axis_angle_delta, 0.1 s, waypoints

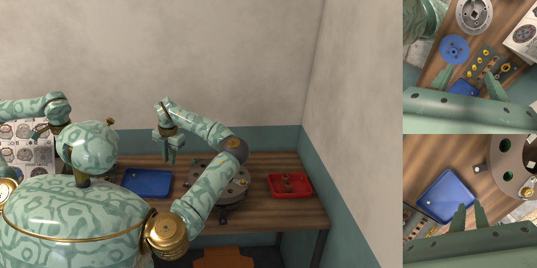R 531 -96 145, -1 0 -100, -26 -96 1, 19. L 359 200 205, 0 0 -100, 77 64 0, 66. Base. Camera -513 -494 991, 81 22 -55, 27 -96 2

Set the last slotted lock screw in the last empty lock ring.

right position: 1.3 6.6 -0.4; rotation: 0.01 -0.02 1.00 11.2
left position: 0.0 0.0 0.0; rotation: -0.97 0.26 0.00 0.1
base: 0.0 0.0 0.0
